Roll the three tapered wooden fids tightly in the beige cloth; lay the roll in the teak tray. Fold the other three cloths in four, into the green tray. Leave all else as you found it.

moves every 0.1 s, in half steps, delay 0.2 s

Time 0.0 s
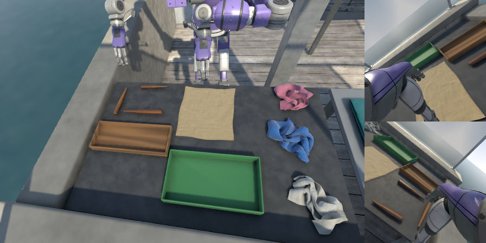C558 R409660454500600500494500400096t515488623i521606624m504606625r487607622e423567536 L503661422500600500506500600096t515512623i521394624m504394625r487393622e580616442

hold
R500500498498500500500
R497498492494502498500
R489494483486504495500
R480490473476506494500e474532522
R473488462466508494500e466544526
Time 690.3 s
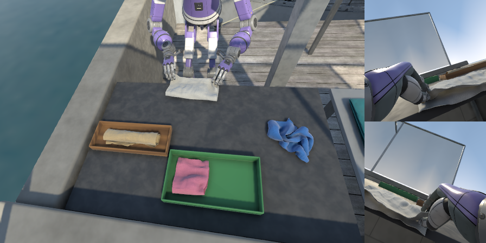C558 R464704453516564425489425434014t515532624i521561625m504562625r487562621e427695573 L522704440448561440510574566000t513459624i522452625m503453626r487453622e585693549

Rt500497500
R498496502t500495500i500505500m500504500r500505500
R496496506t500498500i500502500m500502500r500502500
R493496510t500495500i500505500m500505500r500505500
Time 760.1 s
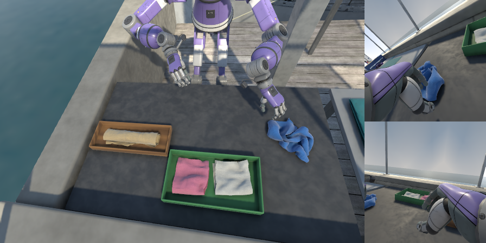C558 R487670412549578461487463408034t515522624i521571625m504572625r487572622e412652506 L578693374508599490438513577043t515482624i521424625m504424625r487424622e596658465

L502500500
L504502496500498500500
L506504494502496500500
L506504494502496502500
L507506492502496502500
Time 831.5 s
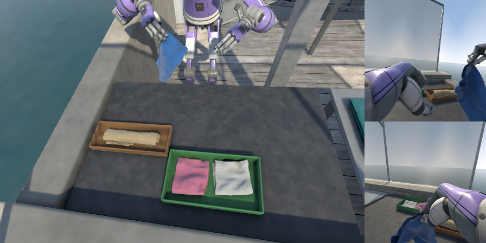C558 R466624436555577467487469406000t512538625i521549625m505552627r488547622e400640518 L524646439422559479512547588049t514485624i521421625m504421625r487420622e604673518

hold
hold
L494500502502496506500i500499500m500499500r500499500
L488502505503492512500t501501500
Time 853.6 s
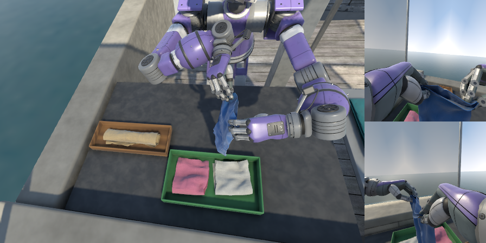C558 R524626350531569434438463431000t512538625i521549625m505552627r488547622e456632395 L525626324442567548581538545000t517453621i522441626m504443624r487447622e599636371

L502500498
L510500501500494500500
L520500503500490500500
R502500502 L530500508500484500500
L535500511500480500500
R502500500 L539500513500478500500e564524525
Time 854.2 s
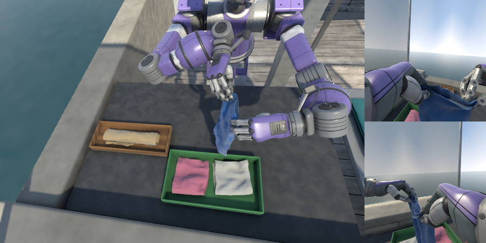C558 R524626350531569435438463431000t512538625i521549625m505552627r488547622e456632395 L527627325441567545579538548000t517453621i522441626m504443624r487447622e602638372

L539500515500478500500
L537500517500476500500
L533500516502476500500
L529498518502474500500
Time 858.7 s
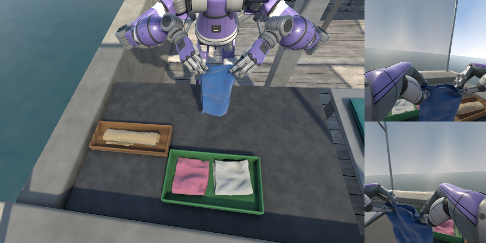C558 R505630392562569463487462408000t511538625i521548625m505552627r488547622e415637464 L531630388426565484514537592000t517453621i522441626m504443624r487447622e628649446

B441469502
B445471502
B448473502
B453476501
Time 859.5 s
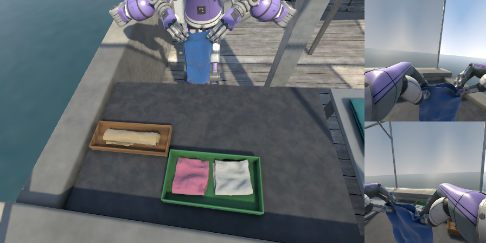C558 R488630442562569463487462408000t511538625i521548625m505552627r488547622e398637512 L514630439426565483513538592000t517453621i522441626m504443624r487447622e611649496

B491495500
hold
hold
hold
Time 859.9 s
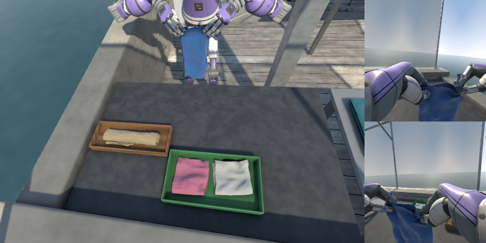C558 R485630451562569463487462408000t511538625i521548625m505552627r488547622e395637521 L511630447426565483513538592000t517453621i522441626m504443624r487447622e608649505

hold
hold
hold
hold
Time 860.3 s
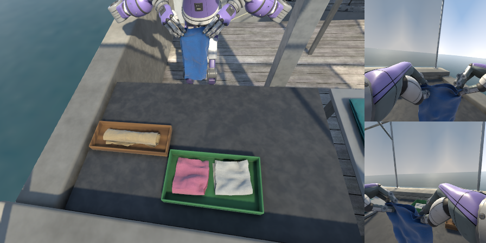C558 R485630450562569463487462408000t511538625i521548625m505552627r488547622e395637521 L511630446426565484513537592000t517453621i522441626m504443624r487447622e608649504

hold
hold
hold
hold
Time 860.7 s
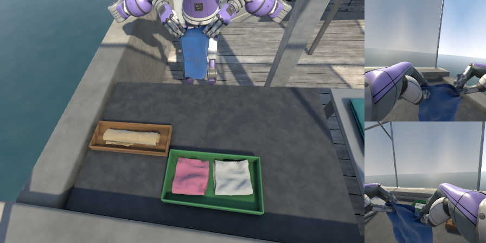C558 R485630450562569463487462408000t511538625i521548625m505552627r488547622e395637521 L511630446426565484513537592000t517453621i522441626m504443624r487447622e608649505

hold
hold
hold
hold
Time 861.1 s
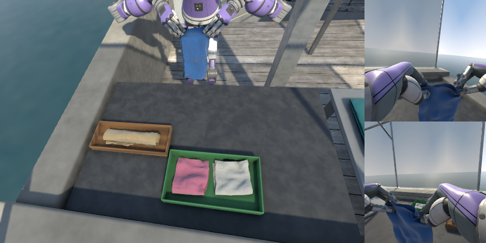C558 R485630450562569463487462408000t511538625i521548625m505552627r488547622e395637521 L511630446426565483513537592000t517453621i522441626m504443624r487447622e608649505

hold
hold
hold
R499506508504500500500 L499506510502500498500
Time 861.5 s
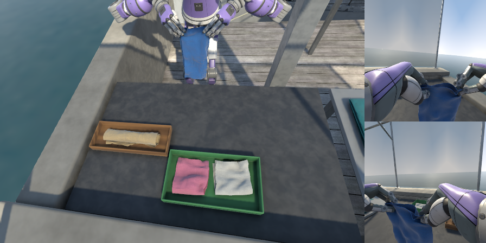C558 R485630450562569463487462408000t511538625i521548625m505552627r488547622e395637521 L511630446426565483513537592000t517453621i522441626m504443624r487447622e608649505

R501512518506500500500 L501512520506498496500
R500520528510500501500 L500520528508498495500
R500526530512500503500 L500524530510498495500
R500532526512500503500 L500532530511498493500
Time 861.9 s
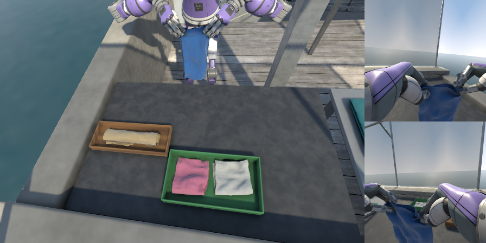C558 R485631452562570465487464407000t511538625i521548625m505552627r488547622e395637521 L511632448427567484513535593000t517453621i522441626m504443624r487447622e608649505

R499536520510500503500 L500536522509498493500
R499542512508500503500 L499542512508498495500
R498544506508500503500 L498544506506498496500
R498546502 L496544502504500496500
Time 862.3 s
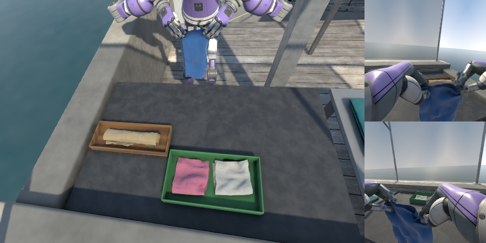C558 R485638458561573470488472405000t511539625i521548625m505553627r488547622e393638523 L511638454431571488512528595000t517453621i522441626m504443624r487447622e609650507

R498546502504500500500 L496544502504500496500
R498544500504500502500e497512510 L498544502
R496544500504502502500e497510510 L498546502502500498500
R496544500504502502500 L498546498
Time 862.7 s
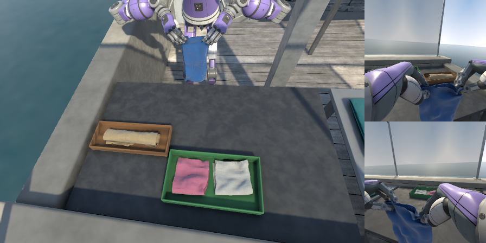C558 R484647459560575473488475404000t511539625i521549625m505553627r488547622e393643526 L511647455432573490513525596000t517453621i522441626m504443624r487447622e609653509

R496544496502500502500 L494542494500498498500
R495534482496500504500 L493534481496498498500
R494522468492502503500 L494522470492498497500
R495514460490502503500 L495514460490500497500
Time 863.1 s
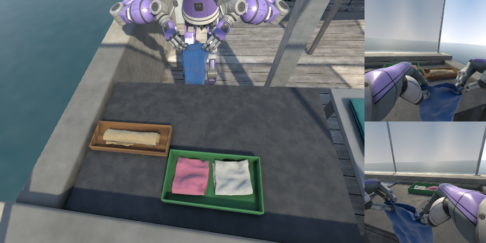C558 R484657458559577475488477403000t511539625i521548625m505553627r488547622e393646528 L510657455434574491512523596000t517453621i522441626m504443624r487447622e609657512

R497510458488500503500 L495510458488500499500
R497508458488500503500 L497508458488500501500
R495508458488500503500 L497508458488498501500e489508491
R495510458488502503500 L495508458488498499500
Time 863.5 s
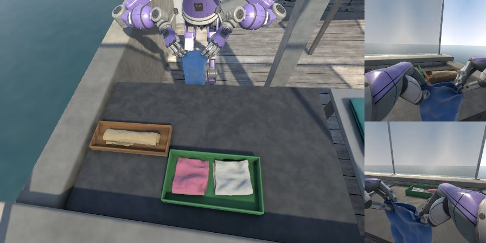C558 R482661450557576469488470405000t511539625i521548625m505553627r488547622e395649527 L509661447435574485512530595000t517453621i522441626m504443624r487447622e606660510

R495512458488502503500e513508489 L495510458488500499500
R495514458490500503500 L495512458486500499500
R495514460490500503500 L497516460486498501500
R497520462488502503500 L497520462488498501500
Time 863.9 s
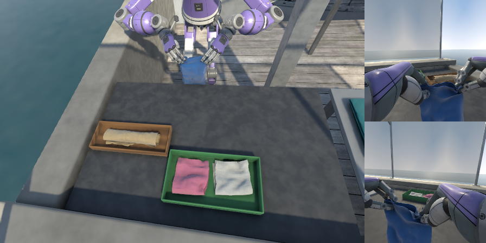C558 R481663441555575462488462408000t511539625i521548625m505552627r488547622e397651525 L508663438435573479512538592000t517453621i522441626m504443624r487447622e603662508

R497520462486502503500 L495520462488498499500
R497522462488502503500 L495522462488498499500
R495524462488502503500 L495524464488500501500
R495524464488500501500 L497524464488500501500
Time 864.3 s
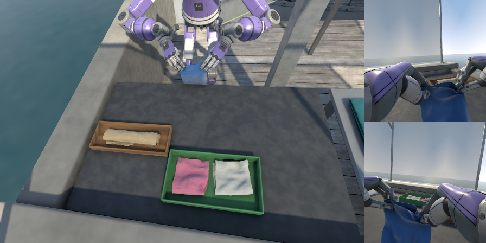C558 R480667432553572455489454412000t511539625i521548625m505552627r488547622e400655523 L507667429435571471511546588000t517453621i522441626m504443624r487447622e599666507

R494524466488500501500 L497524464488498499500
R497524464490502503500 L497526464488498499500
R497528464492502503500 L496526466490498499500
R496526466492502501500 L496526466494498500500
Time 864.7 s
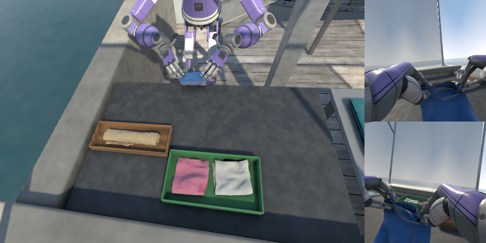C558 R479672424551569449490446416000t511538625i521548625m505552627r488547622e404660522 L506672420435568465511554584000t517453621i522441626m504443624r487447622e594669506

R496528466494502502500 L496528466494498500500
R494530466496502502500e521510487 L494528466
R494530466 L496528466496498500500
R496528468498502502500 L496528468
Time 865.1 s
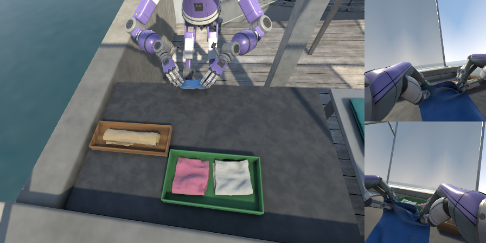C558 R478678416549567445490442420000t511538625i521548625m505552627r488547622e409665520 L505678413436566460510559580000t517453621i522441626m504443624r487447622e589671505

R496530468498502502500 L496532468498498498500
R496530468498502502500 L496530468496498498500
R496532470498502502500 L496532470
R496534470 L496534472498498498500
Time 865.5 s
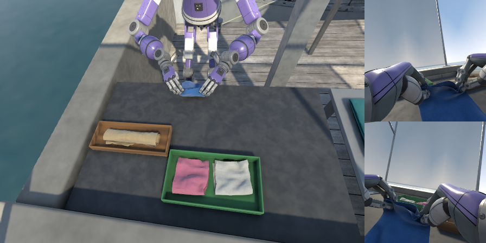C558 R477684409548567443490440421000t511538625i521548625m505552627r488547622e414667517 L504684405437565459510560579000t517453621i522441626m504443624r487447622e584672502

R496534470498500502500 L498532470
R496534472 L498534472498498498500
R498534474500502502500 L498532474498498498500
R497528480 L497528480500498498500
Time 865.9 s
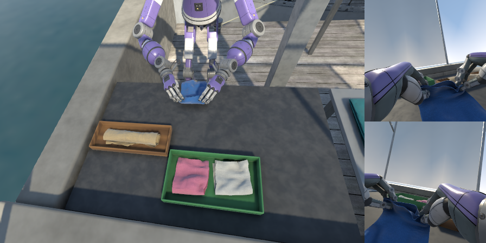C558 R476691402547567442490439421000t511538625i521548625m505552627r488547622e421669514 L503691399438565457510561578000t517453621i522441626m504443624r487447622e579672499

R499518488 L499516486
L500508494
hold
hold
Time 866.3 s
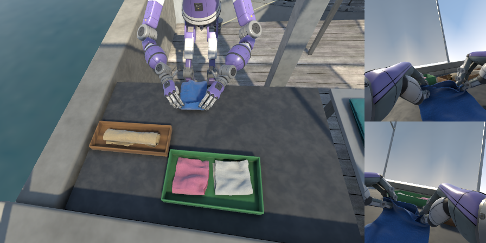C558 R476697398546567442490439422000t511538625i521548625m505552627r488547622e427671512 L502697394439566456510562578000t517453621i522441626m504443624r487447622e574671496

L500500500
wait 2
R498500498 L500500500
R498498496
hold
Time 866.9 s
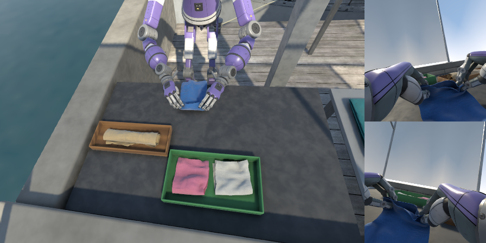C558 R476697398546567442490439422000t511538625i521548625m505552627r488547622e427671512 L502697394439566456510562578000t517453621i522441626m504443624r487447622e574671496

hold
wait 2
R499508488 L499506486
R498514474502500500500 L496514474502500498500t501484492i498517494
R496514468t506524490i499488494m499492495r500502500 L496514468t501486493i498515494m500505498
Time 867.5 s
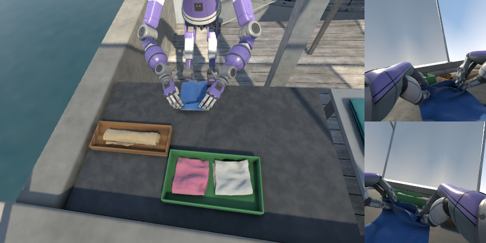C558 R476697397546567442490439422000t511538625i521548625m505552627r488547622e427671512 L502697394439566456510562578000t517453621i522441626m504443624r487447622e574671496

R494510470t505512496i500498498m499497497r500505500 L498512468502500500500t501488495i498514495m500504499
R495506482t504498499i499508500m499505498r500509500 L499504480t500493497i498511496m500503499r500499500
R499500492t504501500i497506501m500500499r500506500 L501498492t499504501i498504498m500499500r500495500
R500498496t504495500i498510500m500505498r500508500 L500498498t499513503i499499500m500496501r500492500
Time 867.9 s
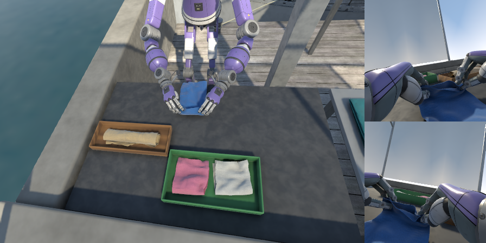C558 R475700391546568443490440421000t512539624i525548625m504553627r488549622e433668507 L501700388439567457510560579000t516453621i522441626m504444624r487447622e568665490

Rt502496501i498507500m500503500r500505500 L500498498m500497501r500494500
R498496498t501491500i498510500m500509500r500509500 L500498498t499516502i500494500m500493501r500493500
Rt500497500i500502500m500503500r500503500 L500498498t500505501i500498500m500498500r500498500
R498494498502500500500t499493500i501505500m500507500r500507500 L502494498t500506500i500494500m500494500r500494500
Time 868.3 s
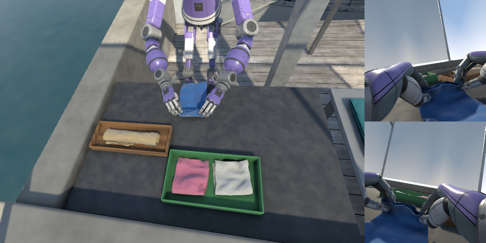C558 R475700390546568442490439421007t516536624i521558625m504558625r488558622e434667506 L502700387439567457510560579007t515463624i521441626m504441625r487440622e567664489

R496492498t499498500i501501500m500502500r500503500 L504490496t501500500i500498500m500498500r500498500
R494480498t499493500i500507500m500507500r500507500 L504482496502500498500t500505500i500493500m500494500r500493500
R490468497502500500500t500498500i500502500m500502500r500502500 L506470494504498498500t500501500i500499500m500499500r500499500
R488458497504502500500t500493500i500507500m500507500r500507500 L510458495504498498500t500506500i500494500m500494500r500494500
